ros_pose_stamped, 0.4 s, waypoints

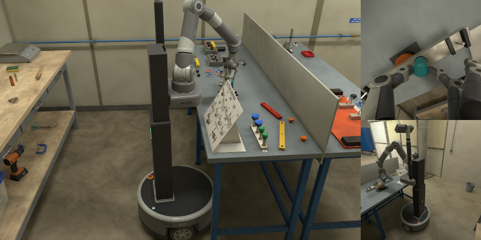R 437 236 166, 0 1 -100, -64 -77 0, 33, tips 0 -30 175, 30 109 169, 0 27 177, -30 107 171. Base. Camera -217 -1758 1078, 12 85 -51, 99 -15 -1
pose: {position: {x: 0.4370, y: 0.2364, z: 0.1656}, orientation: {x: -0.941, y: 0.339, z: 0.002, w: 0.002}}
gripper: {position: 0.0332}
thumb: {thumb_x: 0.0000, thumb_y: -0.0296, thumb_z: 0.1753}
index: {index_x: 0.0303, index_y: 0.1095, index_z: 0.1687}
middle: {middle_x: 0.0000, middle_y: 0.0269, middle_z: 0.1770}
ring: {ring_x: -0.0303, ring_y: 0.1071, ring_z: 0.1709}
base: {forward: 0.0000, left: 0.0000, turn_left: 0.000}

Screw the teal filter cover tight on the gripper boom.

pose: {position: {x: 0.4371, y: 0.2367, z: 0.1665}, orientation: {x: -0.879, y: 0.476, z: 0.002, w: 0.002}}
gripper: {position: 0.0181}
thumb: {thumb_x: 0.0000, thumb_y: -0.0091, thumb_z: 0.1683}
index: {index_x: 0.0303, index_y: 0.0988, index_z: 0.1752}
middle: {middle_x: 0.0000, middle_y: -0.0021, middle_z: 0.1654}
ring: {ring_x: -0.0303, ring_y: 0.1078, ring_z: 0.1701}
base: {forward: 0.0001, left: 0.0000, turn_left: 0.000}
